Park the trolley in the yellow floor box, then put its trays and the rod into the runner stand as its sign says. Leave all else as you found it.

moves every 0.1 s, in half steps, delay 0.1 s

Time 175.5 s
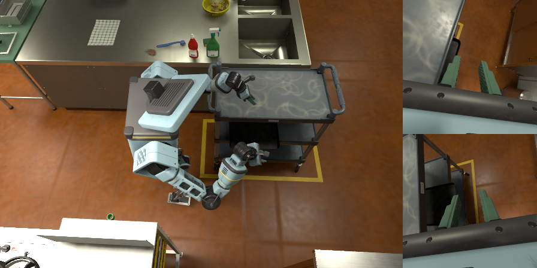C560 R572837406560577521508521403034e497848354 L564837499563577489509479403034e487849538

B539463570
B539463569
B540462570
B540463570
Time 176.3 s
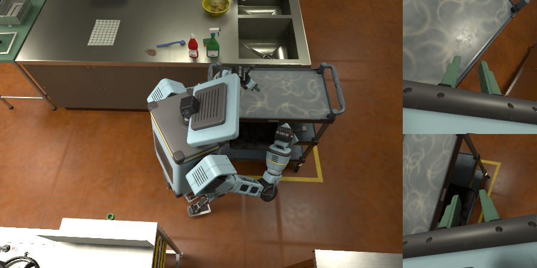C560 R615837443546577544547521414034e567848365 L570837524562577516548479415034e483849528

B535467562
B533469558
B531471554
B529473551
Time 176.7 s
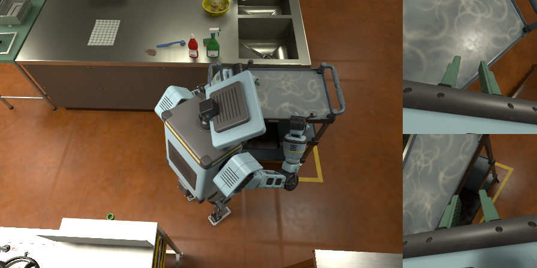C560 R628837464537577552562521424034e596848379 L569837535558577527563479425034e483849523

B526475547
B523477542
B520479538
B518482533
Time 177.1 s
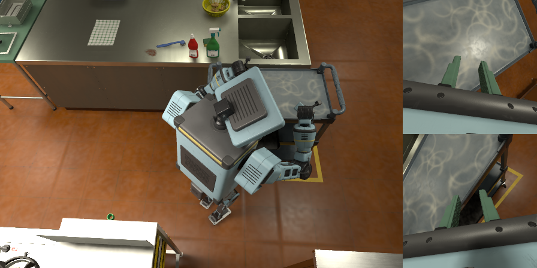C560 R636837481530577556572521434034e616848393 L567837544553577534572479434034e484849520

B516485528
B513487523
B509490518
B506493512
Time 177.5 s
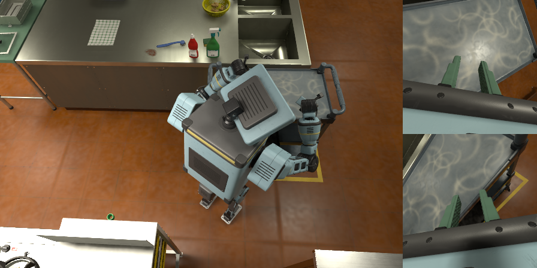C560 R639837492525577559577521440034e628848403 L565837549550577538578479440034e484849518

B503497506
B501498503
B500497504
B500493508
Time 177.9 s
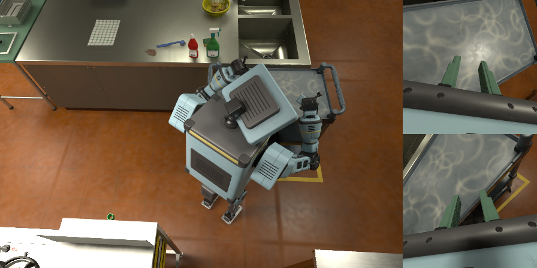C560 R639837494524577559578521441034e630848406 L564837550550577539579479442034e484849517

B501488514
B502483519
B502480523
B502477526
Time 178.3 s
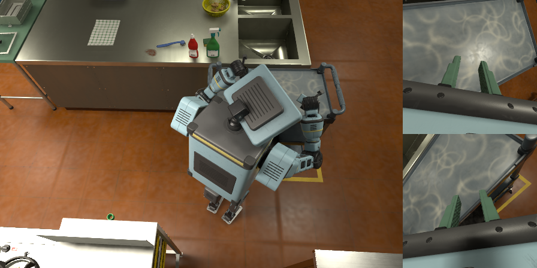C560 R640837496521577560581521445034e635848408 L563837548548577542581479446034e484849513

B502473530
B503470534
B503469537
B503466540
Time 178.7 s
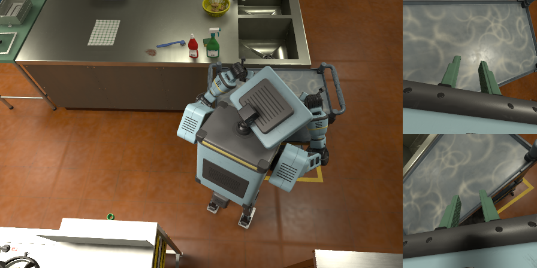C560 R642836501516577562586521453034e644848412 L560837546544577546586479453034e485849504

B503464542
B504463543
B504463544
B504462544
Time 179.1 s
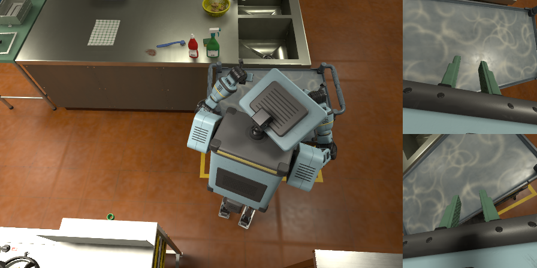C560 R644836508508577564591521464034e657848420 L557836542538577551591479465034e488849491

B504462544
B504463543
B504463543
B503464542
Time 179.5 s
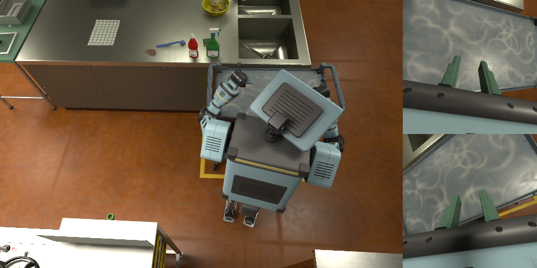C560 R644837515499577564595521476034e669848430 L554837537531577556595479477034e492849478

B503466540
B503469536
B503471533
B502474531
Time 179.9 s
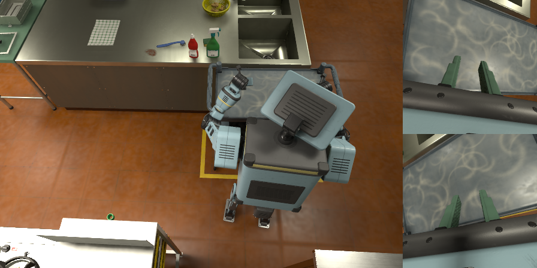C560 R644837522492577563597521488034e679848440 L552837533524577559597479488034e498849466

B502477527
B501481523
B501485518
B501488514
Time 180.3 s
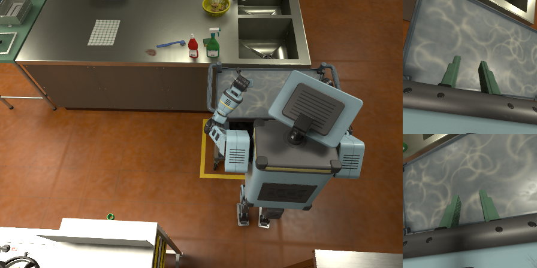C560 R644837526487577563598521495034e685848448 L551837530519577561598479496034e502849459

B501492509
B500496504
hold
hold
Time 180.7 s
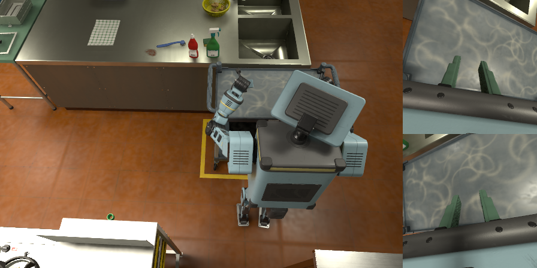C560 R644837527485577562598521497034e687848451 L551837530518577561598479498034e504849456

hold
hold
hold
hold
